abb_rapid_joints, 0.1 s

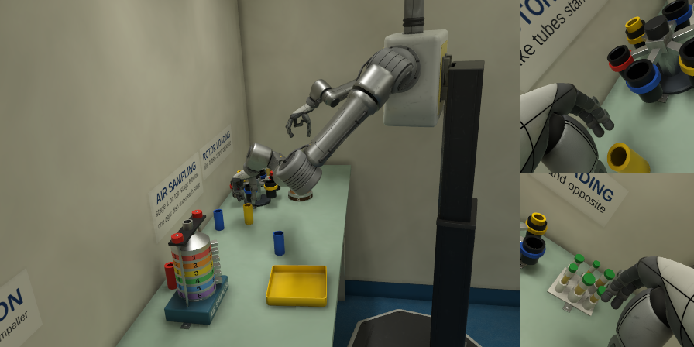R joints 31 72 -53 118 36 -52 56, 599 -350 1052, -1 0 -100, 99 15 -1, 64, tips 12 11 134, 26 91 136, 7 91 136, -11 43 71. L joints 32 39 -58 99 22 -54 47, 632 154 923, 0 0 -100, -93 35 0, 57, tips 13 -14 134, 26 -87 135, 7 -88 135, -11 -43 71. Torso joints 925. Base. Camera -153 1537 1589, 43 -84 -33, -90 -44 -8
T_ROB_R: MoveAbsJ [30.7,72.0,-53.3,118.0,36.0,-52.1,56.5], vmax, fine, tool0;
T_ROB_R: g_MoveTo 63.6;
T_ROB_R: Set_thumb [12.1,10.9,134.0];
T_ROB_R: Set_index [25.9,90.8,135.7];
T_ROB_R: Set_middle [6.8,90.8,135.5];
T_ROB_R: Set_ring [-10.7,43.4,71.4];
T_ROB_L: MoveAbsJ [31.9,39.5,-58.4,98.9,21.5,-54.4,46.8], vmax, fine, tool0;
T_ROB_L: g_MoveTo 57.4;
T_ROB_L: Set_thumb [12.6,-13.8,134.0];
T_ROB_L: Set_index [25.9,-87.3,135.3];
T_ROB_L: Set_middle [7.2,-87.5,135.5];
T_ROB_L: Set_ring [-10.8,-43.3,71.2];
Set_torso [924.8];
Set_base [0.0,0.0,0.0];

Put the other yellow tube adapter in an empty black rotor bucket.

T_ROB_R: g_MoveTo 63.5;
T_ROB_R: Set_thumb [12.3,11.3,134.0];
T_ROB_R: Set_index [25.9,90.4,135.7];
T_ROB_R: Set_middle [6.8,90.9,135.6];
T_ROB_R: Set_ring [-10.9,43.4,70.6];
T_ROB_L: MoveAbsJ [31.5,39.0,-58.5,97.7,21.1,-53.5,46.7], vmax, fine, tool0;
T_ROB_L: g_MoveTo 52.6;
T_ROB_L: Set_thumb [13.6,-17.8,134.0];
T_ROB_L: Set_index [25.9,-83.3,135.3];
T_ROB_L: Set_middle [7.2,-83.5,135.5];
T_ROB_L: Set_ring [-10.8,-43.0,71.3];
